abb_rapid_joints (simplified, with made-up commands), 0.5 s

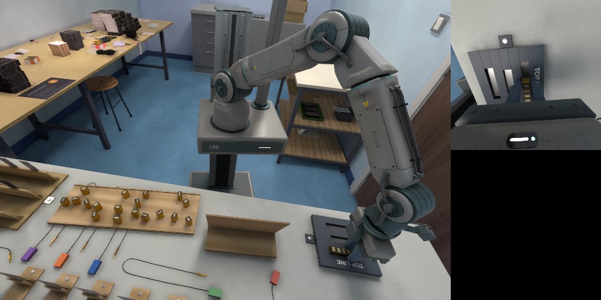R joints -37 48 -12 86 12 47 -58, 575 284 835, 1 0 -100, 98 -20 0, 21. Torso joints 495. Base. Camera 793 -91 1381, -74 8 -66, 5 100 6
MoveAbsJ [-36.6,48.4,-11.8,85.8,12.2,46.6,-57.9], v10, fine, tool0;
g_MoveTo 21.2;
Set_torso [494.7];
Set_base [0.0,0.0,0.0];

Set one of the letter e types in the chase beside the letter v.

MoveAbsJ [-38.5,41.2,-15.2,96.9,14.5,43.5,-53.9], v100, fine, tool0;
